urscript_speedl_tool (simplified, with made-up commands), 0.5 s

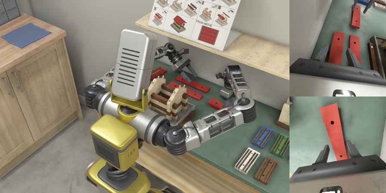R 376 1147 1212, 1 100 1, 67 -1 74, 56. L 218 1149 1443, 62 61 -49, -62 -1 -79, 57. Base. Camera 1198, -3 66 75, 100 4 0

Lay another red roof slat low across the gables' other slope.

right: speedl(in_tool([0.001, 0.000, 0.045, 0.00, 0.00, 0.00]), a=5)
right: rq_move(125)
left: speedl(in_tool([0.001, 0.000, 0.000, 0.00, 0.01, 0.00]), a=5)
left: rq_move(124)
set_base([0.000, 0.000, 0.000])
